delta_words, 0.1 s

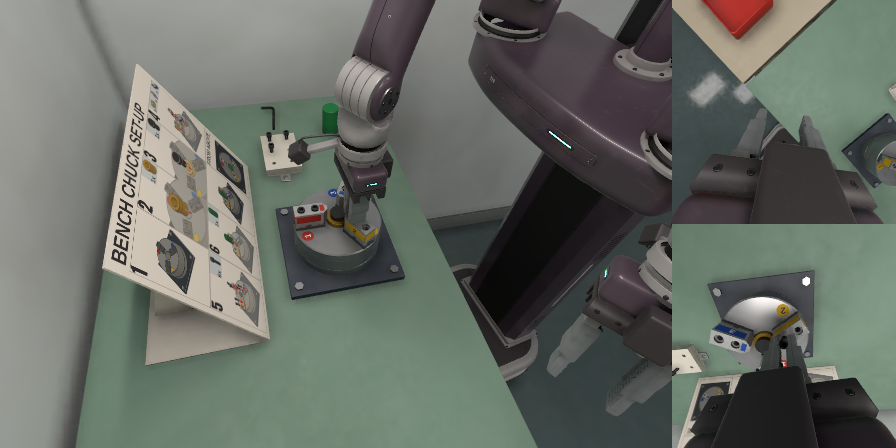R 49 491 431, 0 100 -1, 30 -1 -95, 12. L 267 395 132, -22 94 -27, -78 -1 63, 48. Base. Camera 624, 3 77 63, 100 -4 0

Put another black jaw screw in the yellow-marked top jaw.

R down 6 tipaway 0 close 12 L right 0
